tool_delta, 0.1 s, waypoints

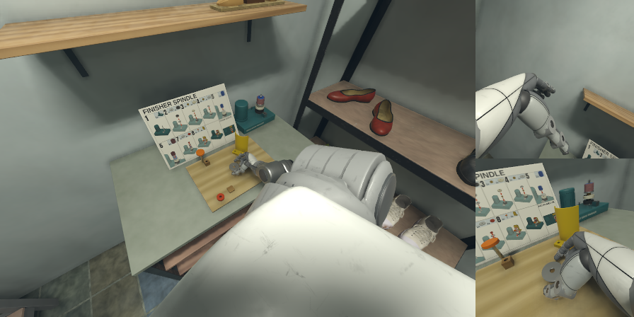R -12 647 486, -70 71 11, 15 0 99, 40, tips 12 12 134, 16 89 136, 7 47 80, -11 44 71. L -425 112 111, 8 43 90, 95 23 -20, 104, tips 9 10 133, 25 -112 135, 6 -113 135, -11 -113 131. Base. Head -53 50. Camera 674, 0 77 64, 100 0 0

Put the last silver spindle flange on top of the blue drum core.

R499501500500500500493t501505500i500495500m500500500r500500499 L501500501 B500500500 E503498
